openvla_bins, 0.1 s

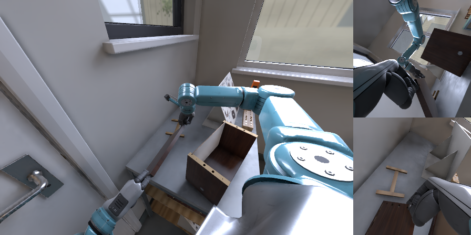R 29 49 618, -32 82 47, 61 -20 77, 0, tips 21 44 80, 17 49 125, 6 44 74. L -99 209 411, 29 -7 95, -52 82 22, 0, tips 21 -44 80, 18 -43 123, 6 -44 74. Base. Head -44 37. Camera 1308, 0 -80 -60

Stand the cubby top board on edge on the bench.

125 126 128 130 125 131 0 128 128 128 128 128 128 128 128 128 124 125 128 128 128 128 0 128 128 128 128 128 128 128 128 128 128 128 128 128 128
